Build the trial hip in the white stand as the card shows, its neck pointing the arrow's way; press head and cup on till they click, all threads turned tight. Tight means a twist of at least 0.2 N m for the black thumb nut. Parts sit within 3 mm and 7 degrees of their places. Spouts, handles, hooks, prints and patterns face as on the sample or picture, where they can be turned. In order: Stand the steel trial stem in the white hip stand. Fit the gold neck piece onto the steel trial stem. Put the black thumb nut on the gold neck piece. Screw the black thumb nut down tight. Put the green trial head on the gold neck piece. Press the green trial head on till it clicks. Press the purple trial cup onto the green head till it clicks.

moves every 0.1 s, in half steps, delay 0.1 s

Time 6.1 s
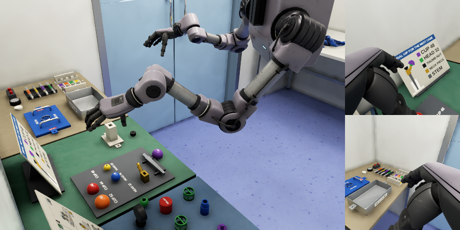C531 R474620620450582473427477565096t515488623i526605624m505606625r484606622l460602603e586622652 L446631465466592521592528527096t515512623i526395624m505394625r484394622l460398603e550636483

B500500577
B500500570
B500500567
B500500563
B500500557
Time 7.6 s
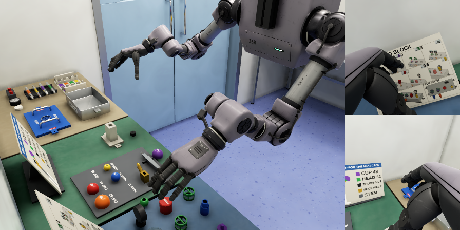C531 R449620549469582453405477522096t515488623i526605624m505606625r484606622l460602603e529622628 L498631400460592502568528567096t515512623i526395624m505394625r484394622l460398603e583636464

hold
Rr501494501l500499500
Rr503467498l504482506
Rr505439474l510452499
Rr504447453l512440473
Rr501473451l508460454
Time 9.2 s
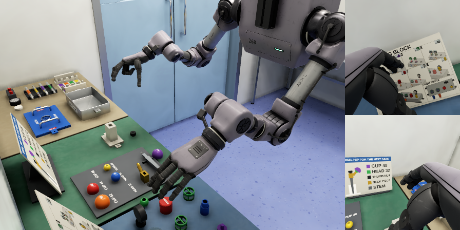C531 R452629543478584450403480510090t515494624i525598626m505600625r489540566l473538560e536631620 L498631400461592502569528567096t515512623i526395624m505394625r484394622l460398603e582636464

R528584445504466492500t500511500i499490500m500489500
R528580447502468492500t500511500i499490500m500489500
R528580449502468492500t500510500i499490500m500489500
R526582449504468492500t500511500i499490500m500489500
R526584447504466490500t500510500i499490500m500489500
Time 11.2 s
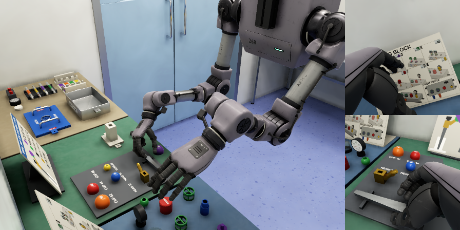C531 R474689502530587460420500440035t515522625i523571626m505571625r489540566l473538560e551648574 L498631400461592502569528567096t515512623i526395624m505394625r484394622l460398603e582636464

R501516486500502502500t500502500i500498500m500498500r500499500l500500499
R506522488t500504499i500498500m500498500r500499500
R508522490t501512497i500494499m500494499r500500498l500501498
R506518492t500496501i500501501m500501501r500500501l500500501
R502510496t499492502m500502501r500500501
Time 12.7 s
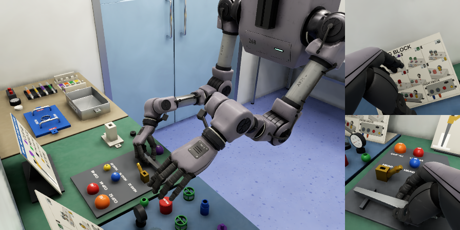C531 R475695499529587460419500441015t515531625i522561626m505561626r489540566l473538559e553648569 L498631400460592502569528567096t515512623i526395624m505394625r484394622l460398603e582636464

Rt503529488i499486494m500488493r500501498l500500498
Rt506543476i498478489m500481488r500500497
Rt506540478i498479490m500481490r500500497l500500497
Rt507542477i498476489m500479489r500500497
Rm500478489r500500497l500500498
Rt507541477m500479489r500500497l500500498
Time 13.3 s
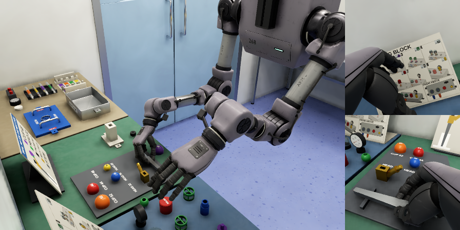C531 R475695499529587460419500441012t514534624i522560625m505561625r489540562l473538556e553648569 L498631400461592502569528567096t515512623i526395624m505394625r484394622l460398603e583636464

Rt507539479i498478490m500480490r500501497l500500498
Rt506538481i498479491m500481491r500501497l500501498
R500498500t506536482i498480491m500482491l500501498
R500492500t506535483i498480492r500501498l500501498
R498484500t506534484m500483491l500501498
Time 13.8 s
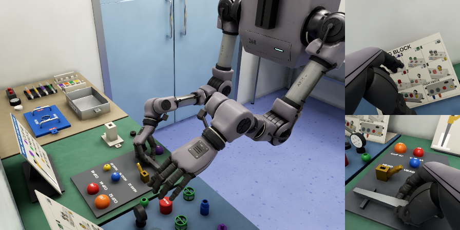C531 R475695499529587460419500441012t514534624i522560625m505561625r488541558l473538553e553648569 L498631400461592502569528567096t515512623i526395624m505394625r484394622l460398603e583636464

R494470504500498502500t506533484i498481492r500501499
R490460510500494506500t505533485m500483492r500501499l500501499
R483452519500490512500t505532485m500484492
R475450527503486520500
R467452535503482526500
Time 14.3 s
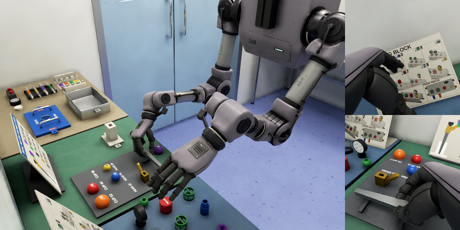C531 R473687501526588461422496438012t515533624i522560626m505560625r488543556l472540551e551648572 L498631400461592502569528567096t515512623i526395624m505394625r484394622l460398603e583636464

R464456541505480528500
R462458546505480530500
R462458544505478530500
R464458543505478530500
R462456544503478530500
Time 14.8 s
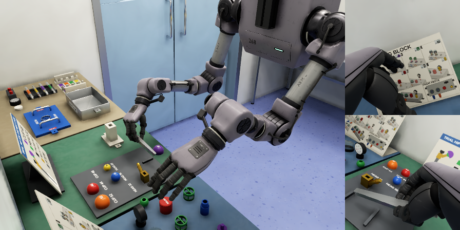C531 R463676512509595468437481425012t515533624i522560626m505560625r488543556l472540551e543646584 L498631400460592502569528567096t515512623i526395624m505394625r484394622l460398603e583636464

R464460543503480530500
R464460543505480530500
R464460543505478530500
R462460544505478530500
R462460548505478530500
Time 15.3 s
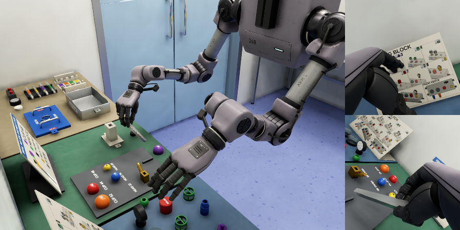C531 R452665523487595472461469413012t515533624i522560626m505560625r488543556l472540551e533640602 L498631400460592502569528567096t515512623i526395624m505394625r484394622l460398603e583636464

R464462545505480530500
R466464541503480530500
R467468535503480530500
R473478529505478530500
R479486523505478530500
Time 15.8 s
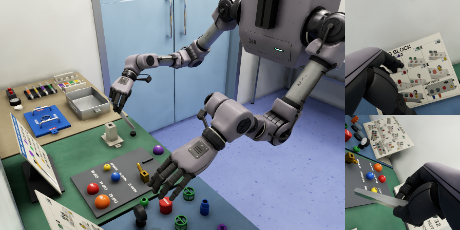C531 R442655534466590471488466407012t515533624i522560626m505560625r488543556l472540551e524627618 L498631400460592502569528567096t515512623i526395624m505394625r484394622l460398603e583636464

R485494517505480528500
R489498514505480530500
R488498512505478530500
R486498513505478530500
R486496513505478530500
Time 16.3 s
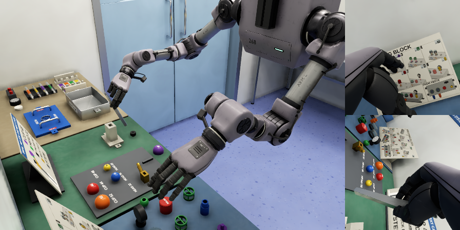C531 R437653539449579467515471406012t515533624i522560626m505560625r488543556l472540551e521620625 L498631400461592502569528567096t515512623i526395624m505394625r484394622l460398603e583636464

R488498512505478530500
R488500512505478530500
R486500513505480530500
R486498513505478532500
R486498513505478532500
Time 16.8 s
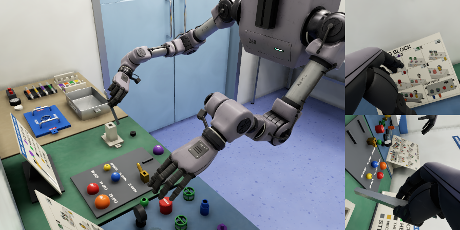C531 R433652542436565459540482410012t515533624i522560626m505560625r488543556l472540551e519615628 L498631400461592502569528567096t515512623i526395624m505394625r484394622l460398603e583636464

R486498513503480528500
R488500510503484522500
R492500508503488516500
R496500504502492510500
hold
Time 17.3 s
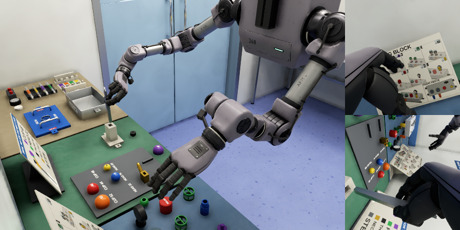C531 R430651544430551450557496418012t515533624i522560626m505560625r488543556l472540551e517613629 L498631400460592502569528567096t515512623i526395624m505394625r484394622l460398603e583636464

R498498500
hold
R500498500500500502500
hold
hold
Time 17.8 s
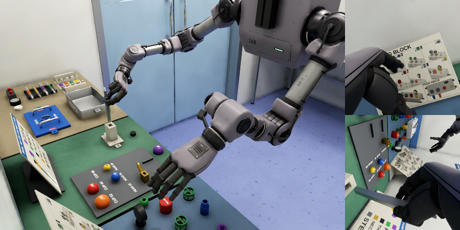C531 R429651545429549449558498418012t515533624i522560626m505560625r488543556l472540551e516612629 L498631400461592502569528567096t515512623i526395624m505394625r484394622l460398603e583636464

R500502500
R500506502502500500500
R500512502504498500500
R502518500
R502526498502498502500
R500534500
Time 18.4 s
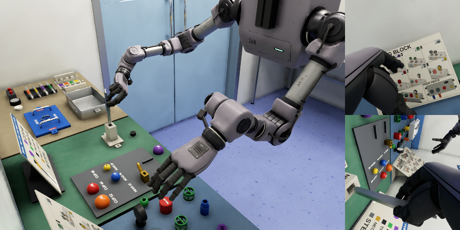C531 R430654545430550449559500419012t515533624i522560626m505560625r488543556l472540551e517614628 L498631400460592502569528567096t515512623i526395624m505394625r484394622l460398603e583636464

R500544500
R500552502502500500500
R500556500
R500556500
R500548500
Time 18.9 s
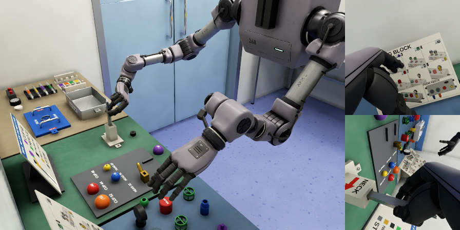C531 R430666545430550449559501419012t515533624i522560626m505560625r488543556l472540551e519621621 L498631400461592502569528567096t515512623i526395624m505394625r484394622l460398603e582636464

R500536500
R500522500
R500510500
hold
hold
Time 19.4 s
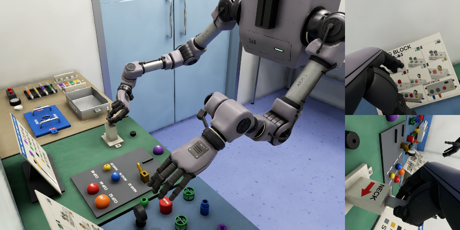C531 R430674545430550449559501419012t515533624i522560626m505560625r488543556l472540551e520625617 L498631400460592502569528567096t515512623i526395624m505394625r484394622l460398603e582636464

Rt503526490i499485494m500488495
R500506502t501509497i500495498m500496498
Rt500499500i500501500m500501500
hold
Rt501500500i500501500
Rt501500500m500501500
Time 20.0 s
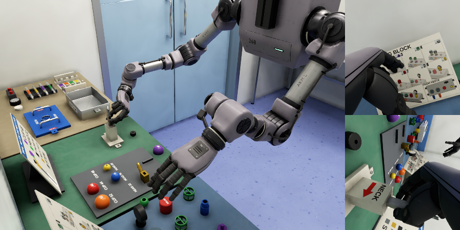C531 R430675545430550449559501419016t514531624i522562626m505562625r488543556l472540551e520625617 L498631400461592502569528567096t515512623i526395624m505394625r484394622l460398603e583636464

Rt501498500i500503500m500503500
Rt501495500i501506500m500506500r500499503l500499502
Rt500496500i500504500m500504500r500499505l500499504
Rt500498500m500501500r500499505l500499504
Rt500501500i500499500r500499506l500499505
Rt500501500r500499505l500499504
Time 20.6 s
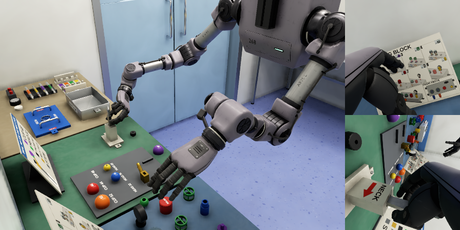C531 R430675545430550449559501419025t515527624i522567626m505567625r488542560l473539554e520625616 L498631400460592502569528567096t515512623i526395624m505394625r484394622l460398603e583636464

Rr500499504l500499503
Rl500500502
Rl500500501
hold
hold
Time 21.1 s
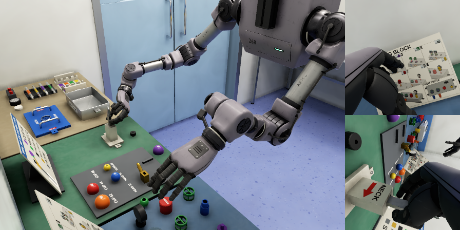C531 R430675545430550449559501419024t515528624i522566626m505566625r489540566l473538559e520625616 L498631400460592502569528567096t515512623i526395624m505394625r484394622l460398603e582636464

hold
R502498502
R508494506t500499500i500502500m500501500
R519488513t500496500i500504500m500504500
R529482519t500499500i500501500m500501500
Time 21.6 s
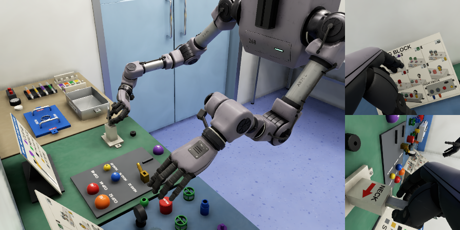C531 R431674546430550450559501419025t515527624i522567626m505567625r489540566l473538559e520625618 L498631400460592502569528567096t515512623i526395624m505394625r484394622l460398603e583636464

R535476521498502496500t500496500i500503500m500503500
R539476514498504490500t500495500i500505500m500505500
R536484499497508482500
R527494483495512474500
R519502469493514468500
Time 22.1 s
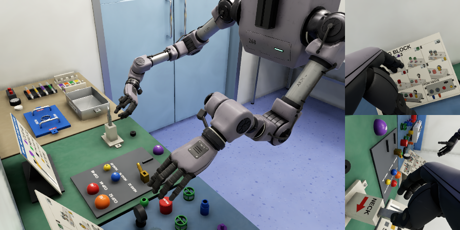C531 R440669548433556452555494417037t515521624i523573626m505573625r489540566l473538559e524617630 L498631400460592502569528567096t515512623i526395624m505394625r484394622l460398603e583636464

R515508463495516466500
R512508461495516466500
R512508461495516466500
R513508463495516466500
R510508462495518466500
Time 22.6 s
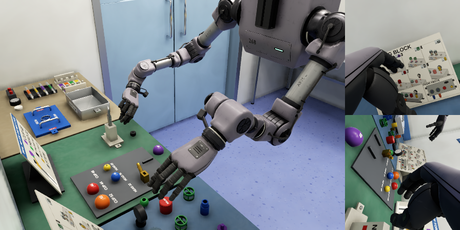C531 R444672539446573458537476411038t515520624i523573626m505574625r489540566l473538559e526625623 L498631400460592502569528567096t515512623i526395624m505394625r484394622l460398603e582636464

R511510464495518466500
R511510464493516466500
R513510463493516466500
R512508461495516466500
R512508461495516466500
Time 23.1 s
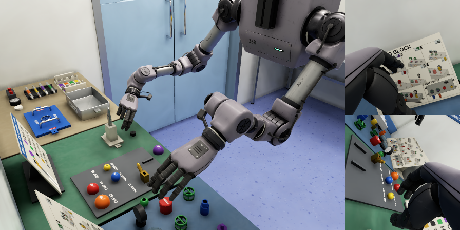C531 R448675529465585460513462408038t515520624i523573626m505574625r489540566l473538559e528633613 L498631400460592502569528567096t515512623i526395624m505394625r484394622l460398603e582636464

R511510464495516466500
R511512466495518464500
R511510464495518466500
R511510464495516466500
R511510464495516466500
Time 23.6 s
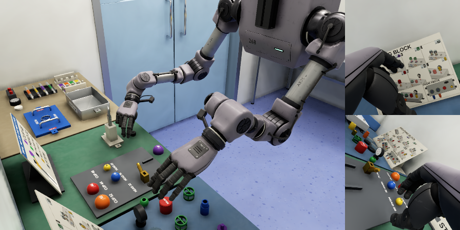C531 R452677520487591460487458410038t515520624i523573626m505574625r489540566l473538559e530638601 L498631400461592502569528567096t515512623i526395624m505394625r484394622l460398603e582636464

R511510464495516466500
R511512464495516466500
R511512466495516466500
R513512465493516466500
R511512466495516466500
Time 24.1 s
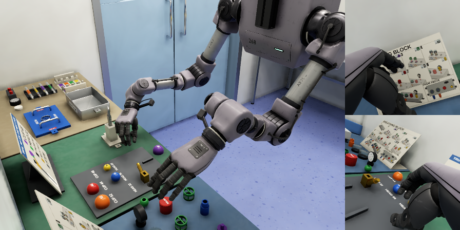C531 R456680510510589455461462416038t515520624i523573626m505574625r489540566l473538559e530642590 L498631400461592502569528567096t515512623i526395624m505394625r484394622l460398603e582636464

R511512464495518466500
R511512464495518466500
R513512465495516466500
R513512465495516466500
R511514466495516466500
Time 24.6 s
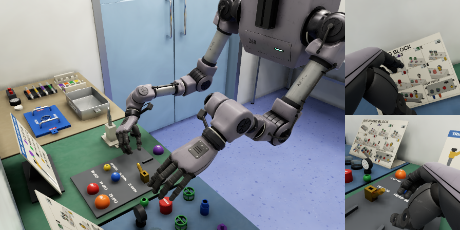C531 R460683500530580448438475426038t515520624i523573626m505574625r489540566l473538559e531643581 L498631400461592502569528567096t515512623i526395624m505394625r484394622l460398603e582636464

R511514466495516468500
R513514465495516468500
R515514463495516468500
R514516459495514470500
R514516457495512478500
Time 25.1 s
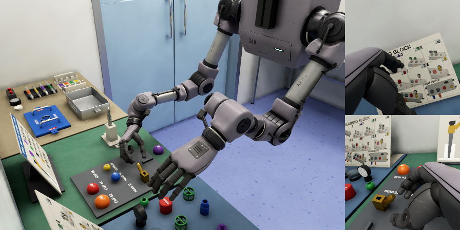C531 R464687490544566439423493437038t515520624i523573626m505574625r489540566l473538559e532644573 L498631400461592502569528567096t515512623i526395624m505394625r484394622l460398603e582636464

R514514459497508484500
R513512467
R507508478
R504504490500500500500
hold
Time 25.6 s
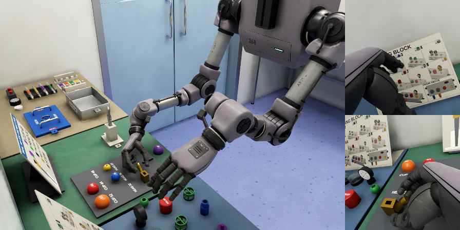C531 R468690481548560436420500440038t515520624i523573626m505574625r489540566l473538559e534644565 L498631400460592502569528567096t515512623i526395624m505394625r484394622l460398603e582636464

hold
R500502496t500502500i500498500m500498500
R504506490t500506499i500496499m500498499
R507510482500502500500t501516497i499491498m500493498r500500498l500500498
R509514478t500502500i500498500m500498500r500500501l500500501
R511516478t500504500i500497500m500497500r500499500l500499500
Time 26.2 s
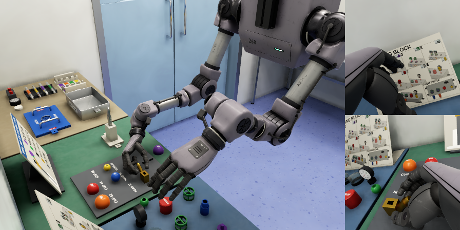C531 R468691479547560436419500441027t515527623i522569625m505570624r489540565l473538559e534644563 L498631400460592502569528567096t515512623i526395624m505394625r484394622l460398603e582636464

R511514480t500493502i500502501m500501501r500500501l500500501
R510510488
R506506492t500496500i500502500
Rt500499500
hold
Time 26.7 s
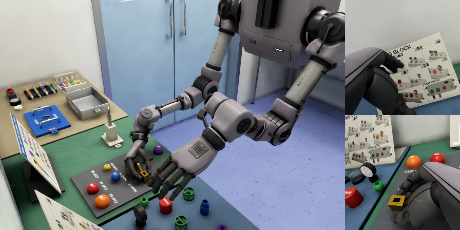C531 R471694475547560435419500441030t515524625i522569625m505569625r489540566l473538559e536643559 L498631400461592502569528567096t515512623i526395624m505394625r484394622l460398603e583636464

Rt500502500i500499500m500499500
Rt500506500i500495500m500495500
Rt500509500i499492500m500492500
Ri499490500m500490500
Rt500499500i500498500m500495500
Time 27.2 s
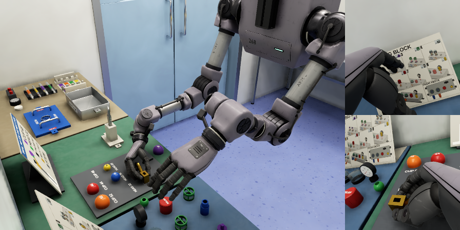C531 R471694475547560435419500441019t515530625i522564625m505564625r489540566l473538559e536643559 L498631400460592502569528567096t515512623i526395624m505394625r484394622l460398603e583636464

Rt502519493i499492497m500492496r500500499l500500499
Rt504538482i499484493m500486491r500500497l500500497
Rt507548472i498478490m500479488
Ri498476489m500478488r500500497l500500498
Rt507546472i498474488m500476487r500500497l500500498
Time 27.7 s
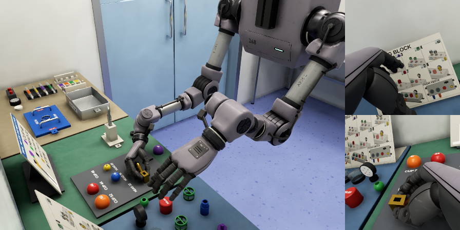C531 R471694475547560436419500441015t515532624i522563625m505563625r489540563l473538557e536643559 L498631400461592502569528567096t515512623i526395624m505394625r484394622l460398603e583636464

Rl500500498
Rt507545474i498475489r500500497l500500498
Rt507544475i498476489m500477488l500501498
Rt507543476i498477490m500478489r500501497l500501498
Rt507541477m500479489l500501498
Rt507540479i498478491m500480490r500501498l500501498
R500492500t506539480i498479491r500501499
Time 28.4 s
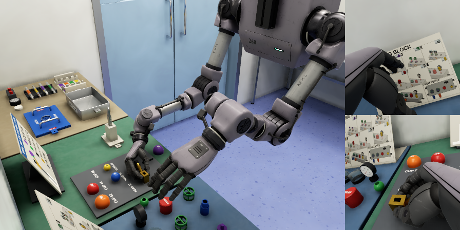C531 R471694475547560436419500441015t514532624i522563625m505563625r488541557l473539553e536643559 L498631400461592502569528567096t515512623i526395624m505394625r484394622l460398603e583636464

R498482500r500501499l500501499
R494468506r500501499
R489456514
R475444533
R464440549t506538481
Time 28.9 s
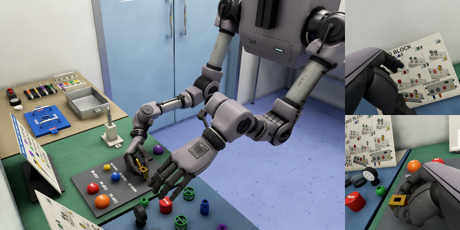C531 R470688476547560435419500441016t514532624i522563625m505563625r488543556l472540551e536644561 L498631400461592502569528567096t515512623i526395624m505394625r484394622l460398603e583636464

R454436562500500500500
R449438568
R445438574500502500500
R445440576
R445440576500500498500
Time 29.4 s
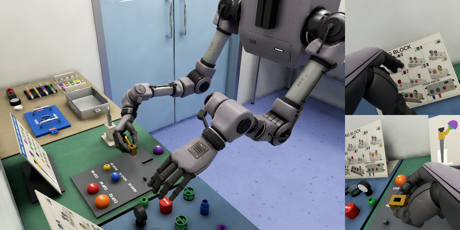C531 R458672493546561435419500442016t514532624i522563625m505563625r488543556l472540551e528642575 L498631400460592502569528567096t515512623i526395624m505394625r484394622l460398603e583636464

R445440574
R443438576
R445440576
R447448580500502498500t507539480
R451458582
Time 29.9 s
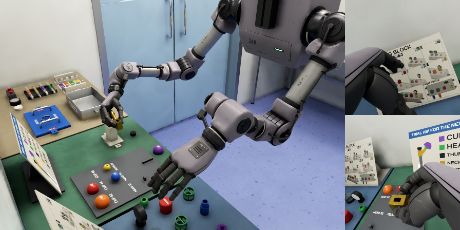C531 R443656513547560435419501442016t514532624i522563625m505563625r488543556l472540551e514632593 L498631400460592502569528567096t515512623i526395624m505394625r484394622l460398603e583636464

R456468590500502500500
R460478596498502502500
R468488589498502502500
R473494579498502500500
R480498555498502500500
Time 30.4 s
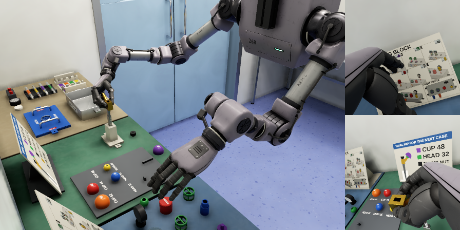C531 R431648536545560434417500444016t515532624i522563625m505563625r488543556l472540551e506619609 L498631400460592502569528567096t515512623i526395624m505394625r484394622l460398603e583636464

R487498535
R495498516
hold
R500500500
hold
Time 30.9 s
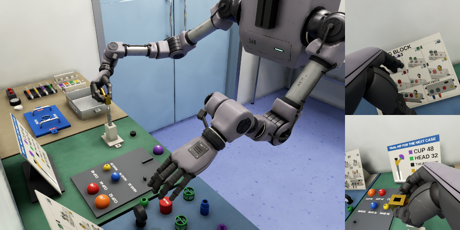C531 R428647545545559433417500444016t515532624i522563625m505563625r488543556l472540551e505615612 L498631400461592502569528567096t515512623i526395624m505394625r484394622l460398603e583636464

hold
hold
R500500498
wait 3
R498502500
R498506500500500502500
R500512500
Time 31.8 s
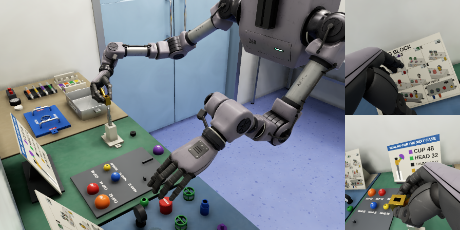C531 R428648545545559433417500444016t515532624i522563625m505563625r488543556l472540551e505615612 L498631400460592502569528567096t515512623i526395624m505394625r484394622l460398603e582636464

R500520502500498502500
R500528502
R500532500
R500536500
R498540500
